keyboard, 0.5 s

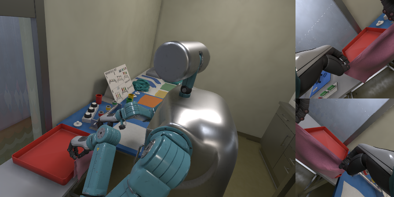R -138 577 750, -16 98 6, -94 -17 30, 0, tips 11 48 119, 20 38 121, 5 62 124. L -198 572 557, -17 98 5, 94 18 -30, 0, tips 19 -45 121, 24 -60 125, 4 -54 124. Base. Camera 724, 7 41 91, 98 -17 0

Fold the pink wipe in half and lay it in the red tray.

R> a1 f20 L> a2 f19 l1
